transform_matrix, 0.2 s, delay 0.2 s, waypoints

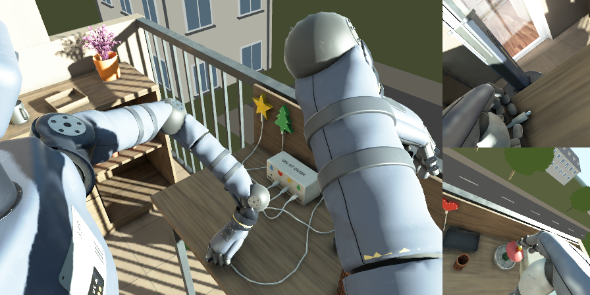R 538 0 1300, 0 0 -100, 100 0 0, 96, tips 15 -12 123, 21 106 124, 4 106 125, -13 107 122, -28 104 102. L 344 277 780, -2 5 -100, 92 40 0, 8, tips 17 -30 106, 18 -64 108, 7 -43 74, -10 -40 66, -22 -39 59. Base. Camera 275 -327 1638, 12 79 -61, 98 -21 -7
right matrix: 0.000 1.000 -0.001 0.538 1.000 0.000 0.000 0.000 0.000 -0.001 -1.000 1.300; gripper: 0.096; thumb: 0.015 -0.012 0.123; index: 0.021 0.106 0.124; middle: 0.004 0.106 0.125; ring: -0.013 0.107 0.122; little: -0.028 0.104 0.102
left matrix: -0.399 0.917 -0.017 0.344 0.916 0.400 0.045 0.277 0.048 0.002 -0.999 0.780; gripper: 0.008; thumb: 0.017 -0.030 0.106; index: 0.018 -0.064 0.108; middle: 0.007 -0.043 0.074; ring: -0.010 -0.040 0.066; little: -0.022 -0.039 0.059
base: 0.000 0.000 0.000

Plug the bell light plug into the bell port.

right matrix: 0.000 1.000 -0.001 0.539 1.000 0.000 0.000 -0.001 0.000 -0.001 -1.000 1.301
left matrix: -0.408 0.913 -0.019 0.344 0.911 0.408 0.052 0.277 0.055 0.003 -0.998 0.774; gripper: 0.005; thumb: 0.017 -0.034 0.107; index: 0.018 -0.059 0.108; middle: 0.006 -0.043 0.074; ring: -0.010 -0.040 0.065; little: -0.021 -0.039 0.059
base: 0.000 0.000 -0.001
